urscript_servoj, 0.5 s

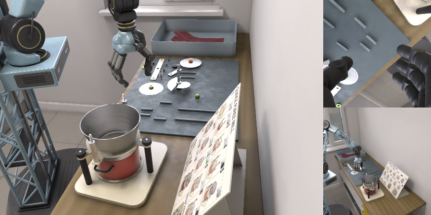R joints -40 34 -78 132 45 50 92, 474 -187 206, 0 0 -100, -94 -34 0, 81, tips 0 -59 176, 30 44 178, 0 46 179, -30 44 178. Torso joints 485. Base. Camera 494 -1171 711, 6 83 -56, 99 -12 -7
servoj([-0.6926, 0.5861, -1.3553, 2.2974, 0.7833, 0.8701, 1.6021])
rq_move(119)
set_thumb([0.000, -0.059, 0.176])
set_index([0.030, 0.044, 0.178])
set_middle([0.000, 0.046, 0.179])
set_ring([-0.030, 0.044, 0.178])
set_torso([0.485])
set_base([0.000, 0.000, 0.0000])

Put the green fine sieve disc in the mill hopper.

servoj([-0.8077, 0.6578, -1.1967, 2.3321, 0.9428, 0.7828, 1.6401])
rq_move(174)
set_thumb([0.000, -0.039, 0.176])
set_index([0.030, 0.028, 0.178])
set_middle([0.000, 0.030, 0.179])
set_ring([-0.030, 0.028, 0.178])
set_base([0.000, 0.000, 0.0001])
